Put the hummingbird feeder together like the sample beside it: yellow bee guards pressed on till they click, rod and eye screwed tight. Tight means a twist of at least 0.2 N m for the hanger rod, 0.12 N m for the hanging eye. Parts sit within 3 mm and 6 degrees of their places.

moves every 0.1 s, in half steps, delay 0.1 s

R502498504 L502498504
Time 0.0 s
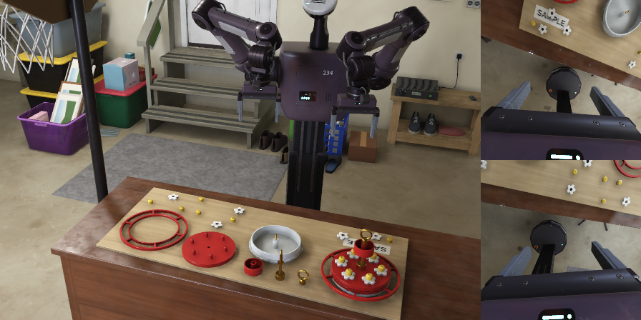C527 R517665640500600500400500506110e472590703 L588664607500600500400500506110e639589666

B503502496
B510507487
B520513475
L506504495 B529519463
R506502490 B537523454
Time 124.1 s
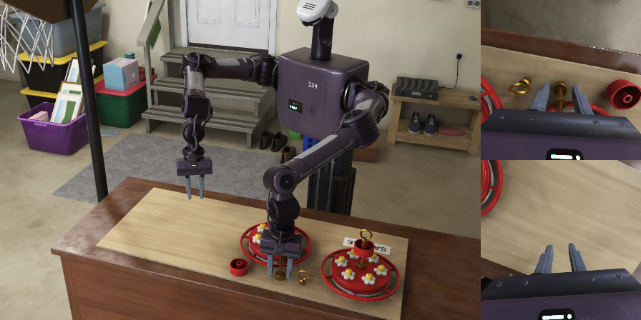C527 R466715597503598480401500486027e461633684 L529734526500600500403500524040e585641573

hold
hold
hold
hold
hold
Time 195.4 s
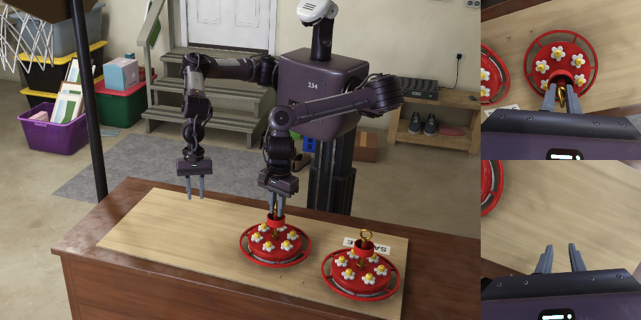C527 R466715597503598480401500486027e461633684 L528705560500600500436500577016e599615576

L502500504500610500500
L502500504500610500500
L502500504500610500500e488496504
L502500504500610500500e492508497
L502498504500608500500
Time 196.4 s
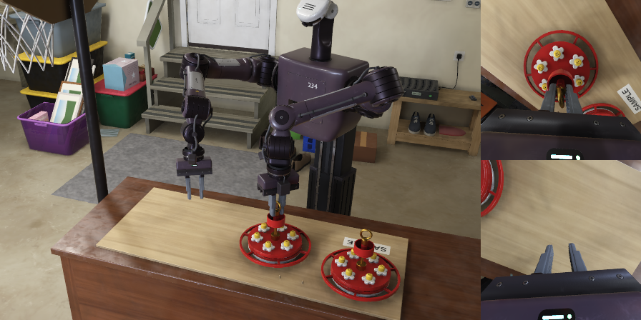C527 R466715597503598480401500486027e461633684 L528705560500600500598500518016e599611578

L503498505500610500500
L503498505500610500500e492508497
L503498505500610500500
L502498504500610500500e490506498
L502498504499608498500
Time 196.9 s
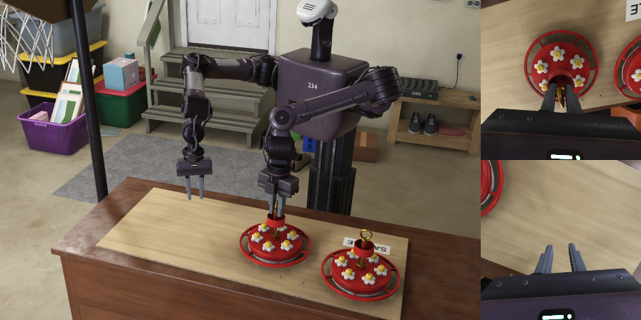C527 R466715597503598480401500486027e461633684 L528705560500600500565500424016e599612578

L502498504500608500500e490506498
L504498503500610500500
L504498503500610500500e491504500
L504498503500610500500e490506498
L504498503500608500500e490506498
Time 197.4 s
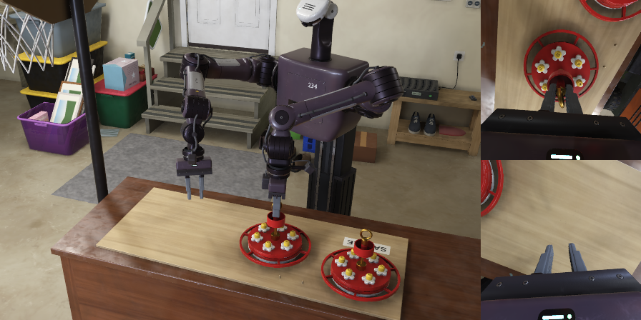C527 R466715597503598480401500486027e461633684 L528705560500600500468500405016e599612578

L504498503500608500500e489502501
L504498503500610500500e489502501
L504498503500610500500
L504498503500610500500
L504498503500584500500
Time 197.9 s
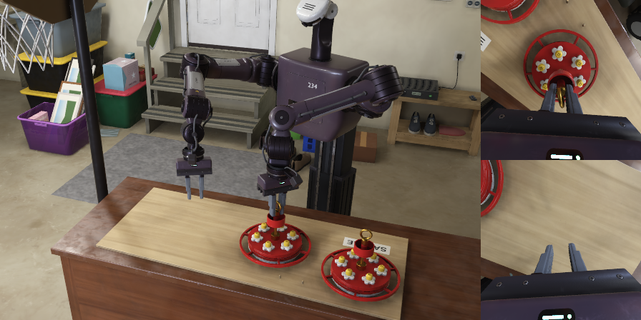C527 R466715597503598480401500486027e461633684 L528705560500600500402500480016e598610579

L502498504500540500500
hold
hold
L503498501500500500523
hold
hold
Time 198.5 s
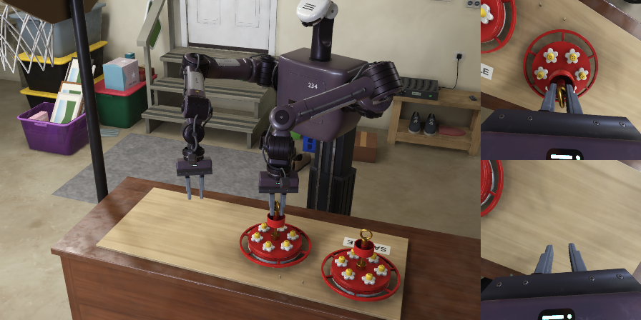C527 R466715597503598480401500486027e461633684 L528705560500600500400500498016e598609580

hold
L502498504
hold
L501498502500492500500
L501498502500456500500
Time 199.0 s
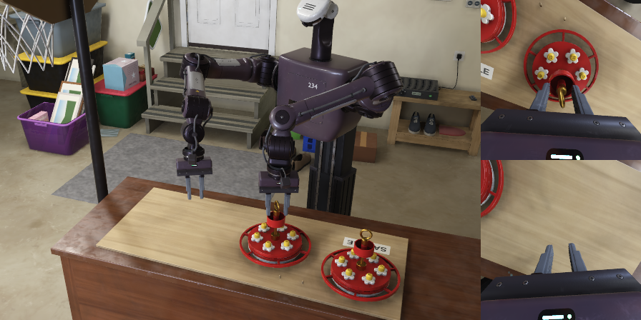C527 R466715597503598480401500486027e461633684 L528705560500600500400500497039e598609579

L502498504500416500500
L502500504500398500500
L501500502500396500500
L501498502500396500500
L501498502500396500500
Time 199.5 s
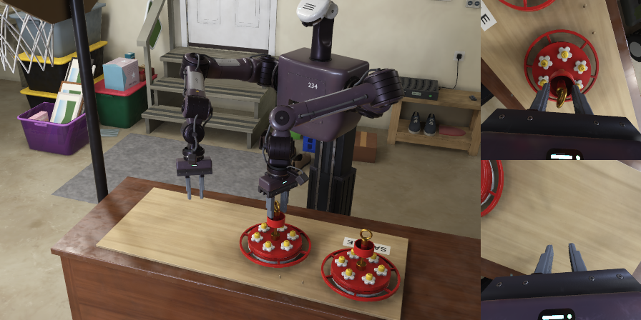C527 R466715597503598480401500486027e461633684 L528705560500600501434500425039e599615576

L502498504499396498500
L502498504499396498500e492510497
L501498502498396501500e492498502
L499498503498396501500
L502500504500396500500e489500501
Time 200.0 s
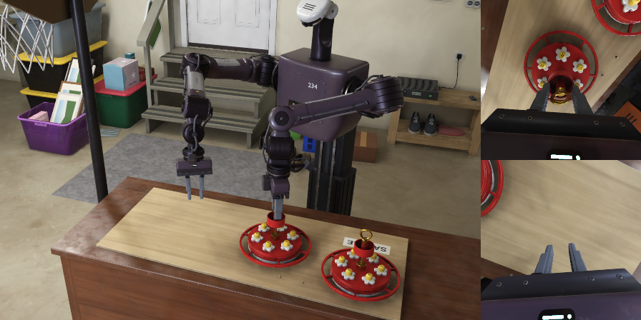C527 R466715597503598480401500486027e461633684 L528705560500600500527500404039e600617575

L502500504500396500500
L501498502500396500500e492500502
L504500503500394500500e492500502
L502496504500396500500e491502500
L502498504500396500500e489500501
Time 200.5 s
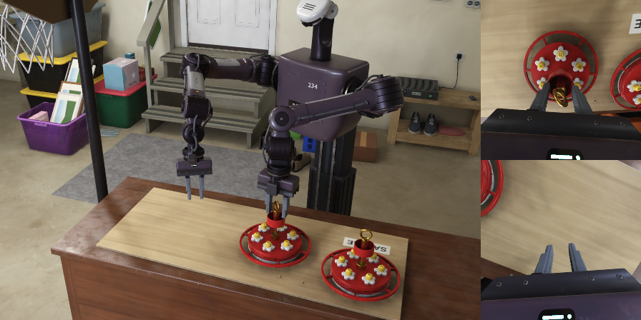C527 R466715597503598480401500486027e461633684 L528705560500600500596500470039e600617575

L501500502500396500500
L501498502500396500500e489502501
L501498502499394498500
L502498504499396498500e490500503
L502500504500396500500e492498502
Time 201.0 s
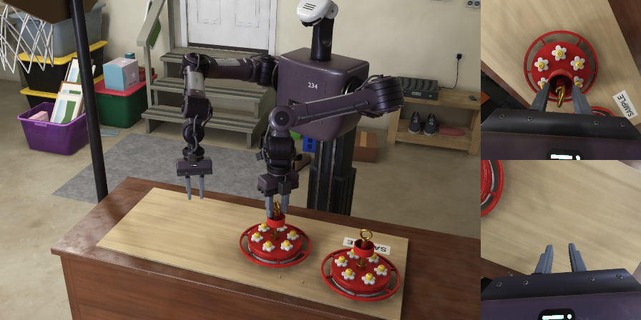C527 R466715597503598480401500486027e461633684 L528705560500600500577500564039e599617575

L501496502498396501500e494500501
L502498504500396500500e492500502
L502500504500396500500
L501498502500394500500e491502500
L501500502500394500500
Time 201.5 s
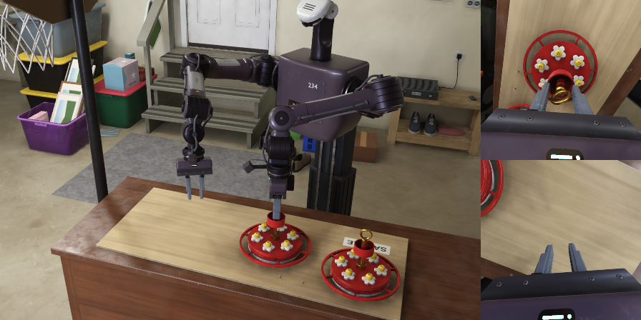C527 R466715597503598480401500486027e461633684 L528705560500600500488500599039e600617575

L502498504500396500500e492500502
L504500503500396500500e492498502
L501496502498396501500
L502498504500402500500e495516494
L502500504500440500500
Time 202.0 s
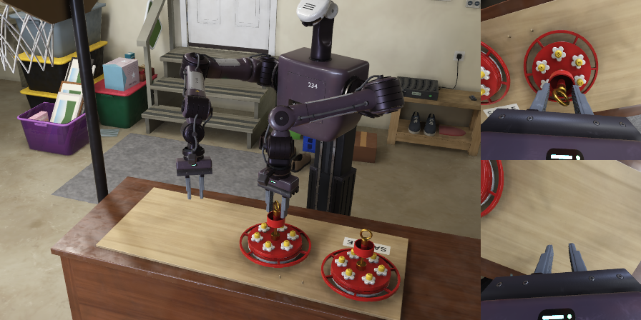C527 R466715597503598480401500486027e461633684 L528705560500600500411500545039e600619574

L501498502500480500500
hold
hold
L502498504500500500460
hold
hold
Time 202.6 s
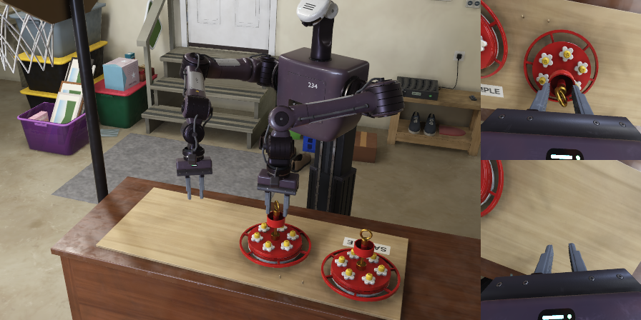C527 R466715597503598480401500486027e461633684 L528705560500600500404500528039e600619574

hold
hold
hold
hold
hold
L502500504500502500500
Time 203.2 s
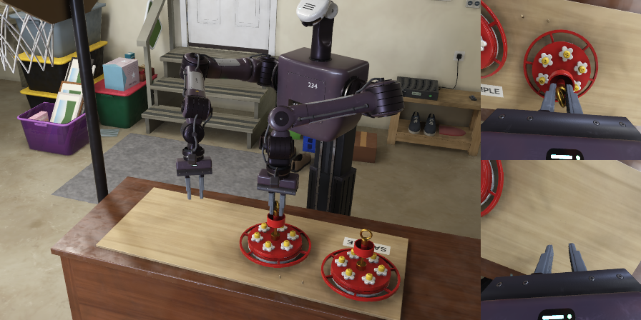C527 R466715597503598480401500486027e461633684 L528705560500600500404500528017e600619574

L502500504500516500500
L502502504500536500500
L502502504500568500500
L502502504500596500500e489484510
L502502504500608500500
